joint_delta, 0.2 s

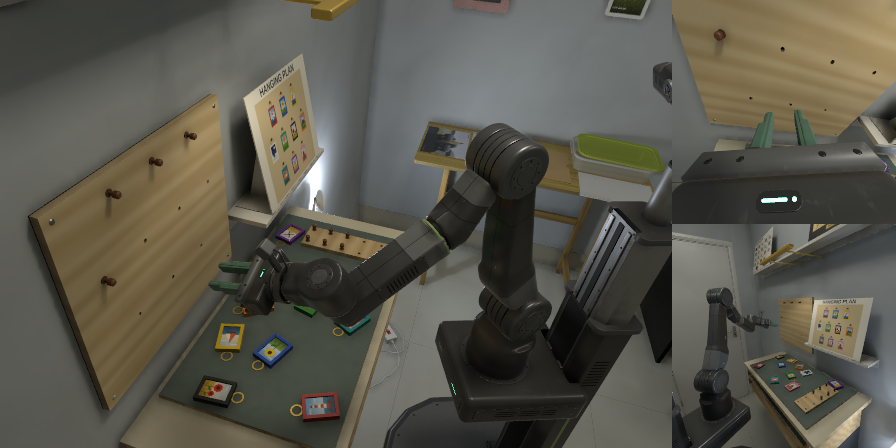R joints -21 29 92 -93 47 95, 694 71 341, 83 -47 -31, -37 -87 32, 29. Torso joints 419. Base. Camera 574 741 953, -10 -80 -59, -100 8 6

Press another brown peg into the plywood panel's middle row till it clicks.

R511471538592513392500 B500500500
